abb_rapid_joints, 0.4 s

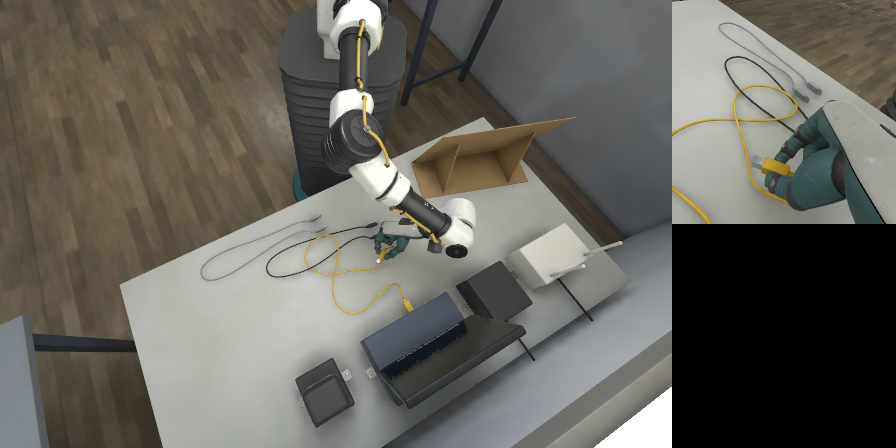R joints -25 86 74 -104 105 17, 152 -619 878, -22 -41 -89, -91 42 3, 2, tips 17 34 125, 16 57 125, 6 45 63, -10 43 56, -22 42 51. Torso joints 342. Base. Camera 49 -887 1682, -4 39 -92, 99 12 1
MoveAbsJ [-25.3,86.1,73.6,-103.6,105.4,17.4], vmax, fine, tool0;
g_MoveTo 2.3;
Set_thumb [17.1,33.8,124.6];
Set_index [15.9,57.3,125.3];
Set_middle [6.5,44.8,63.3];
Set_ring [-9.9,42.5,56.1];
Set_little [-21.8,41.7,51.0];
Set_torso [342.0];
Set_base [0.0,0.0,0.0];

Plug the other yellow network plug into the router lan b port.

MoveAbsJ [-25.2,86.1,73.6,-103.7,105.4,17.4], vmax, fine, tool0;
g_MoveTo 0.0;
Set_thumb [17.8,42.0,122.5];
Set_index [16.6,49.7,123.2];
Set_middle [6.4,44.9,63.3];
Set_ring [-10.0,42.8,56.0];
Set_little [-21.0,40.9,51.8];
Set_base [8.1,5.6,0.0];
